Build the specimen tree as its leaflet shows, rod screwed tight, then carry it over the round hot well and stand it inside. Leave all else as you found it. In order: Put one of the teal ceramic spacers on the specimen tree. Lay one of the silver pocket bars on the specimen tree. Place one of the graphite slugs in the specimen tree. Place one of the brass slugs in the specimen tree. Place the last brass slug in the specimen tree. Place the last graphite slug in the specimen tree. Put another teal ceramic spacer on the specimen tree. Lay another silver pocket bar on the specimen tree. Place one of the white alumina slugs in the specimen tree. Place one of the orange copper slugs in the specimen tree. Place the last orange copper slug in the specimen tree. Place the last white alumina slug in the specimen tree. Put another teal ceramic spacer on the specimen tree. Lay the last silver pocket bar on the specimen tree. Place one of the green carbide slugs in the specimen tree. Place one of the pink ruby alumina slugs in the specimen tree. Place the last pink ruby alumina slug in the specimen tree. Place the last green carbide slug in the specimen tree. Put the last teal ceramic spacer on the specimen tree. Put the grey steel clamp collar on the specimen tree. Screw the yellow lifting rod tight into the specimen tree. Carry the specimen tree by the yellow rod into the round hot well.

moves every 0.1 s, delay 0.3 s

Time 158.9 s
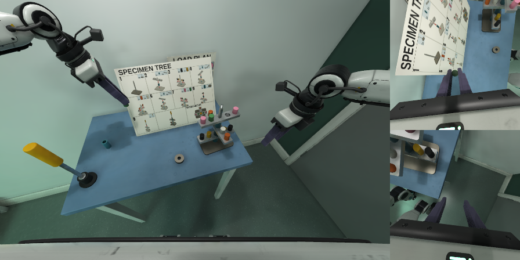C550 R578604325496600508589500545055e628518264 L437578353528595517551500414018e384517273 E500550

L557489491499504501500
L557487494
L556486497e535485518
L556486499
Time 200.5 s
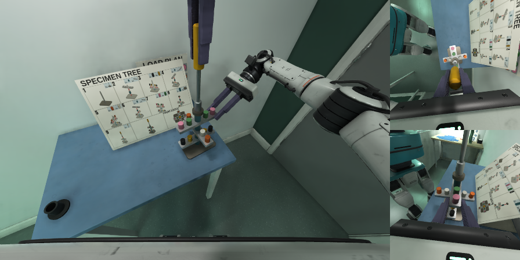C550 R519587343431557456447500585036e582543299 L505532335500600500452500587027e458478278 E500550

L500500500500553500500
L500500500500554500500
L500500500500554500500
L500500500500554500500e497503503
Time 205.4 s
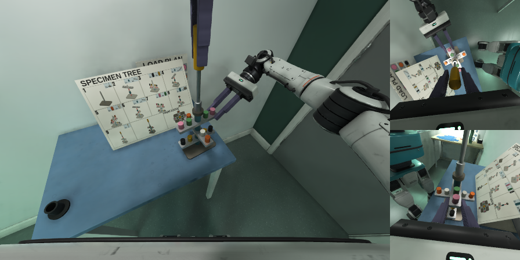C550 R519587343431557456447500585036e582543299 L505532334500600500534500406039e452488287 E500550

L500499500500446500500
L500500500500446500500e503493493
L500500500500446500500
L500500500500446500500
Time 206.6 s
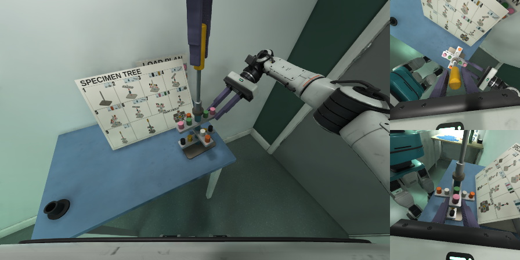C550 R519586343431557456447500585036e582543299 L505532334500600500529500596039e455481281 E500550

L500500500500469500500
hold
hold
hold
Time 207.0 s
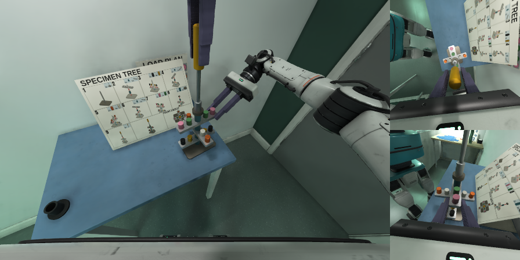C550 R519587343431557456447500585036e582543299 L505532335500600500455500589039e457478278 E500550

L500500500500500500476
hold
hold
hold
hold
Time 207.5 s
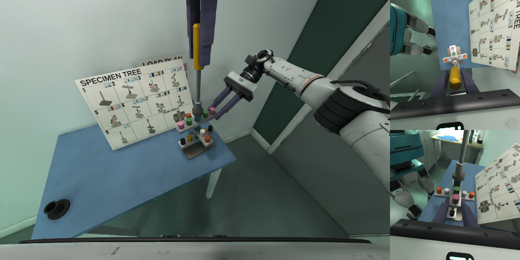C550 R519586343431557456447500585036e582543299 L505532334500600500451500587035e457478278 E500550

hold
L500500499500513500500
L500500499500535500500
L500500500500549500500
L500500500500553500500
L500500500500554500500
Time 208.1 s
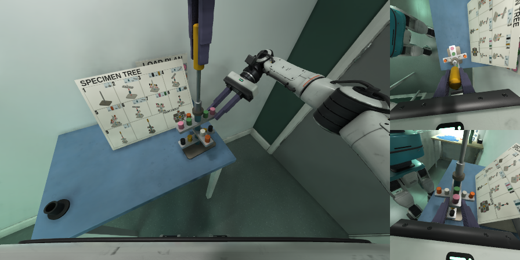C550 R519587343431557456447500585036e582543299 L505532334500600500459500591027e457478278 E500550

L500500500500554500500
L500500500500554500500e498503504
L500500500500554500500
L500500500500554500500
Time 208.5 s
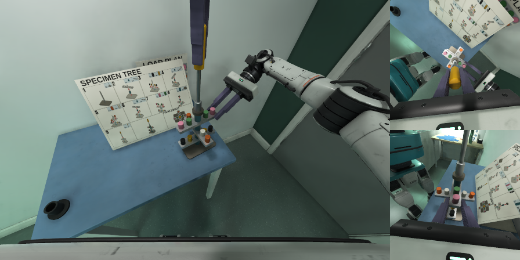C550 R519586343431557456447500585036e582543299 L505532334500600500536500593027e455481281 E500550

L500500500500554500500
L500500500500554500500
L500500501500554500500
L500500501500554500500
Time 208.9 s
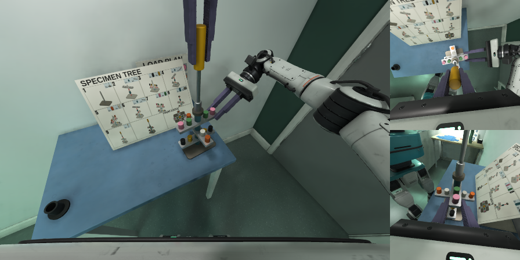C550 R519587343431557456447500585036e582543299 L505532334500600500593500536027e453483283 E500550

L501500500500554499500
L501500500500554499500e498503502
L501500500500554499500
L501500500500554499500
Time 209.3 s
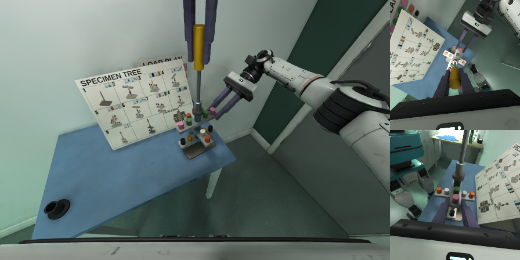C550 R519587343431557456447500585036e582543299 L505532334500600500589500455027e452486286 E500550

L501500500500554499500
L501500500500554499500
L501500500500554499500
L501500500500554499500
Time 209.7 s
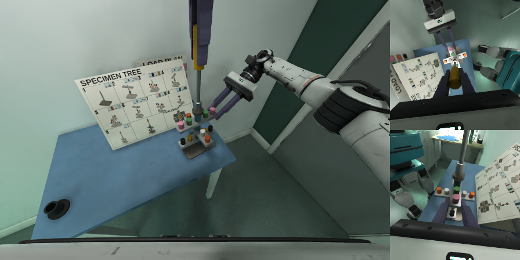C550 R519586343431557456447500585036e582543299 L505532334499600500526500404027e452488287 E500550

L501500500500554499500
L501500499500554499500
L501500499499554499500e500502502
L501500499499554500500
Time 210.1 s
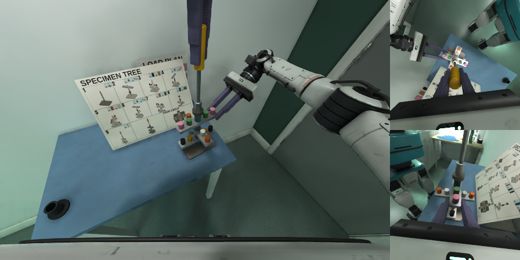C550 R519587343431557456447500585036e582543299 L505532335499600500446500416027e451490289 E500550

L501500499499554500500
L500500499499554500500
L500500499499554500500
L500500499499542500500
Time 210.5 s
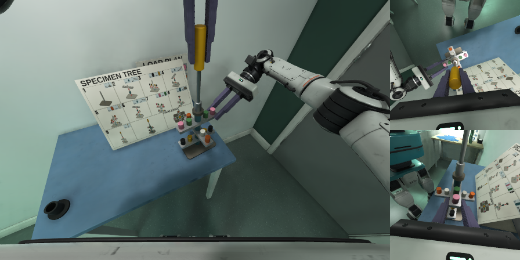C550 R519587343431557456447500585036e582543299 L505532335500600501401500483027e451492290 E500550

L500500499499520500500
hold
hold
hold
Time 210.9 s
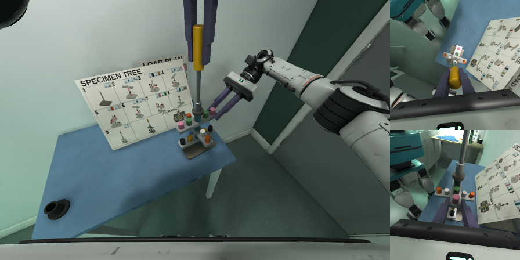C550 R519587343431557456447500585036e581543299 L505532335500600500417500556027e451494291 E500550

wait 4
L500500498499500500512
hold
hold
hold
L500500500
hold
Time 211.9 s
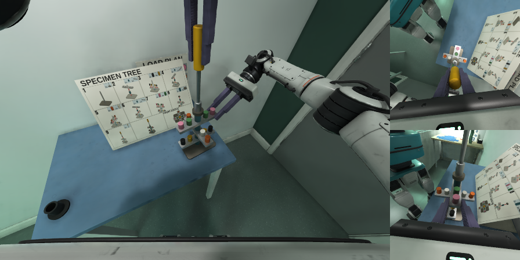C550 R519587343431557456447500585036e581543299 L505532334500600500419500559027e451494291 E500550

L500500500500487500500
L500500500500465500500
L500500500500451500500e499490494
L499500500500447500500
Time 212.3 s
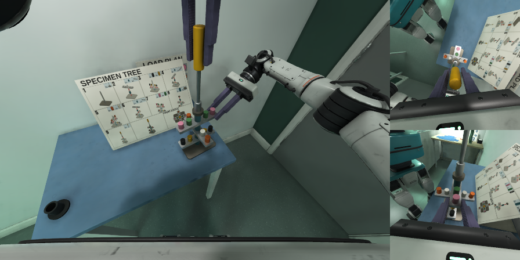C550 R519587343431557456447500585036e582543299 L505532334500600500419500559039e451494291 E500550

L499499500500446500500
L500500501500446500500e501493495
L501500500500446500500
L500499499500446500500
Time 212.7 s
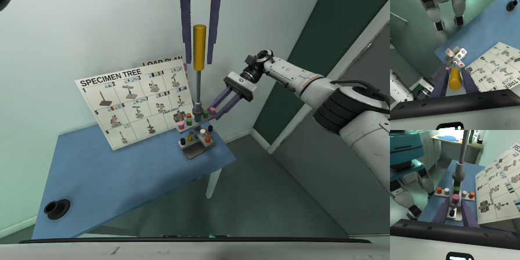C550 R519587343431557456447500585036e581543299 L505532334500600500400500497039e451491290 E500550

L500500500500446500500
L500500501500446500500
L500500500500446500500
L500500500500446500500e501493495
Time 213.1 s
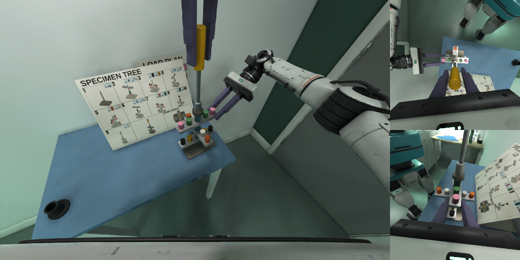C550 R519587343431557456447500585036e581543299 L505532334500600500435500424039e451488288 E500550

L501500500500446500500
L500500500500446500500
L500500500500446500500
L500500500500446500500
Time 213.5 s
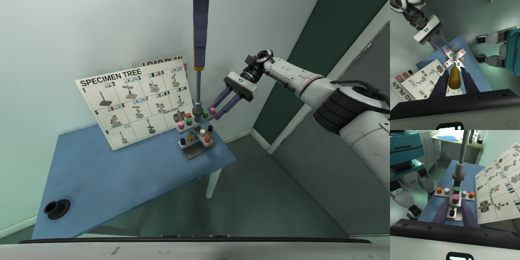C550 R519587343431557456447500585036e582543299 L505532334500600500514500401039e452486286 E500550

L500500500500446500500e502493493
L500500500500446500500
L500499500500446500500
L500500500500447500500
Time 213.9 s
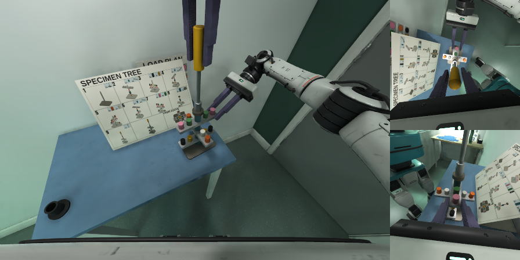C550 R519587343431557456447500585036e581543299 L505532334500600500583500444039e453484284 E500550

L500500500500447500500
L500500500500446500500
L500500500500446501500
L500500499500446501500
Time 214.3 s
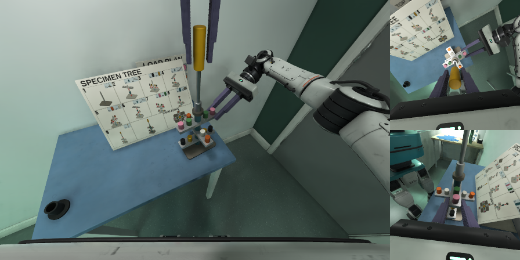C550 R519587343431557456447500585036e581543299 L505532334500600500597500523039e454482282 E500550

L500500500500446500500
L500500500500446500500
L500500500500446500500e501500499
L500500500500446500500
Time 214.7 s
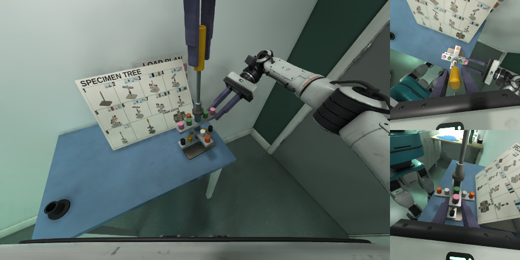C550 R519587343431557456447500585036e581543299 L505532334500600500548500588039e456480280 E500550

L500500500500459500500
L500499500500481500500
L500500500
hold
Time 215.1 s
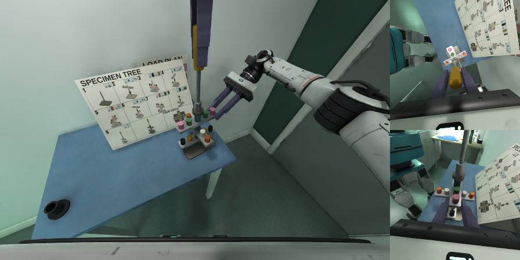C550 R519587343431557456447500585036e582543299 L505532334500600500467500594039e457479278 E500550

hold
hold
L500500500500500500476
hold
hold
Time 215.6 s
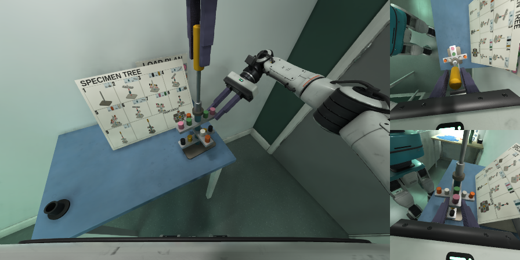C550 R519587343431557456447500585036e582543299 L505532334500600500452500588039e458478278 E500550

hold
hold
L500500499
L500500499500504500500
L500500499500523500500
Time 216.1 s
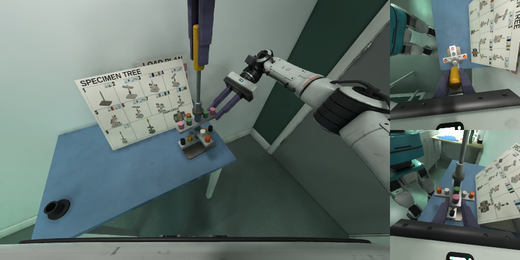C550 R519587343431557456447500585036e582543299 L505532334500600500451500587027e458478278 E500550

L500500499500544500500
L500500499500553500500
L500500499500554500500
L500500499500554500500
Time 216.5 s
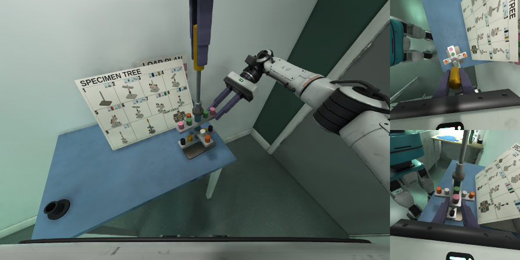C550 R519587343431557456447500585036e582543299 L505532334500600500474500597027e457479278 E500550

L500500499500555500500
L500500499500555500500
L500500499500555500500
L500500499500555500500
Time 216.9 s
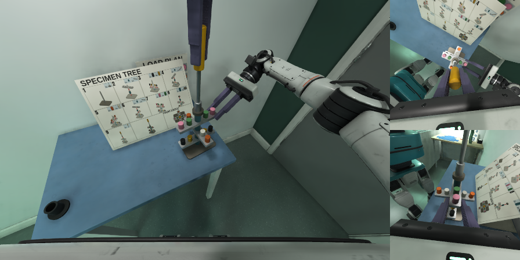C550 R519587343431557456447500585036e582543299 L505532334500600500554500584027e454481281 E500550

L500500499500554500500e498504503
L500500499500554500500
L500500499500555500500
L500500499500555500500
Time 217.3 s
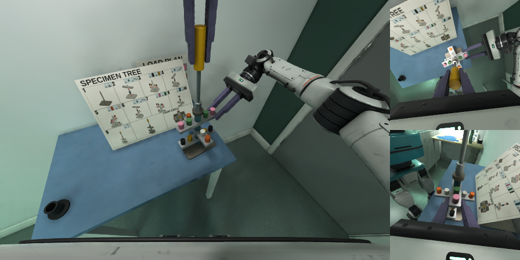C550 R519587343431557456447500585036e582543299 L505532334500600500599500516027e453484284 E500550

L500500499500555500500
L500500499500555500500
L500500499500555500500
L500500499500554500500e499503503
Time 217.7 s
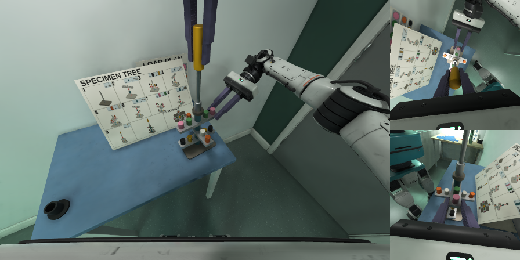C550 R519586343431557456447500585036e582543299 L505532334500600500578500438027e452486286 E500550

L500500499500554500500
L500500499500555500500
L500500499500555500500
L500500499500555500500
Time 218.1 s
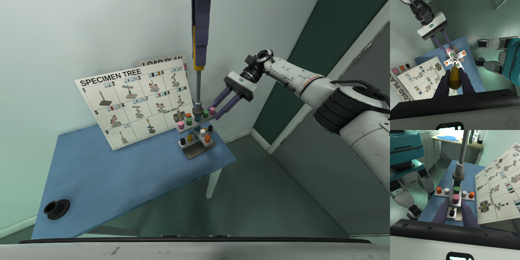C550 R519587343431557456447500585036e582543299 L505532334500600500507500400027e451488288 E500550

L500500499500554500500
L500500499500554500500
L500500499500555500500e500502502
L500500499500555500500
